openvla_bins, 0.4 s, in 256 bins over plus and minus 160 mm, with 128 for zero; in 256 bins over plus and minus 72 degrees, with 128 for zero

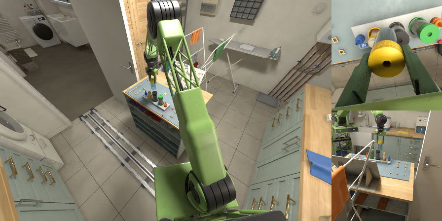R -124 -277 1106, 1 65 76, 80 45 -39, 50. Base. Head -8 50. Camera 1759, 0 -64 -77

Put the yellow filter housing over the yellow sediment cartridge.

95 131 144 128 113 110 99 128 128 128 128 128
